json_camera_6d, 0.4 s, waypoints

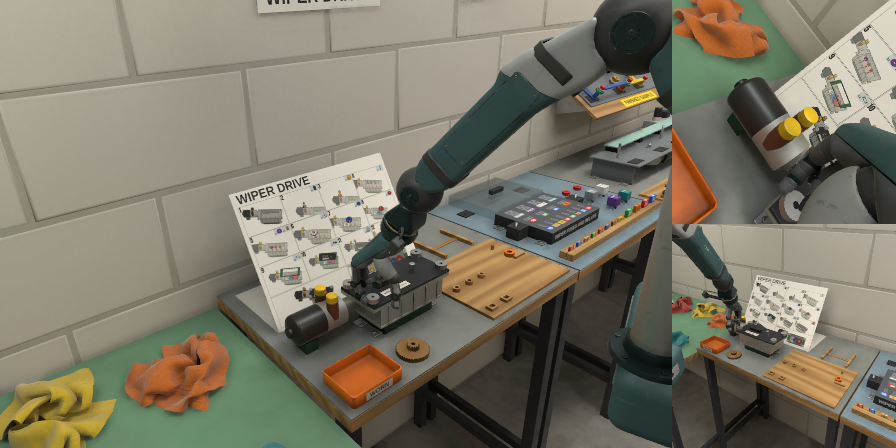R 79 141 919, 20 93 29, -78 -3 62, 34, tips 15 13 124, 16 80 125, 6 44 75. Base. Camera 1472, -4 -91 -41
{"arm": {"position": [0.079, 0.141, 0.919], "rotation": [-0.590, 0.356, -0.725, -0.781, -0.026, 0.623], "gripper": 0.034, "thumb": [0.015, 0.013, 0.124], "index": [0.016, 0.080, 0.125], "middle": [0.006, 0.044, 0.075]}, "base": [0.000, 0.000, 0.000]}

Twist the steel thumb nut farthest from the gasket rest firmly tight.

{"arm": {"position": [0.107, 0.135, 0.927], "rotation": [-0.622, 0.347, -0.701, -0.756, -0.035, 0.653], "gripper": 0.025, "thumb": [0.015, 0.014, 0.124], "index": [0.015, 0.080, 0.125], "middle": [0.006, 0.044, 0.074]}, "base": [0.000, 0.000, 0.002]}
